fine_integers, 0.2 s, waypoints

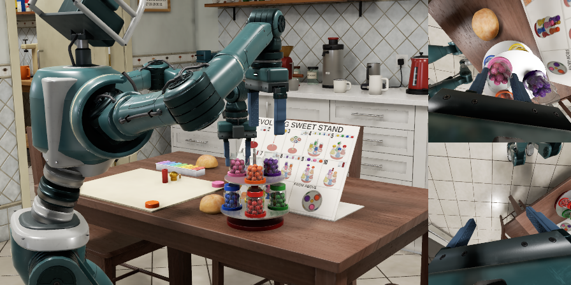R 339 -362 370, -1 0 -100, 0 100 0, 110. L 489 134 179, 1 0 -100, 96 -29 1, 48. Base. Camera -233 -1522 575, 36 92 -18, 93 -37 -2
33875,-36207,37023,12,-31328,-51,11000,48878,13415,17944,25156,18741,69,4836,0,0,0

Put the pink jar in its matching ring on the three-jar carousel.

33878,-36175,37065,-5,-31408,-7,11000,48893,13417,17962,25155,18737,58,6436,12,-13,-1
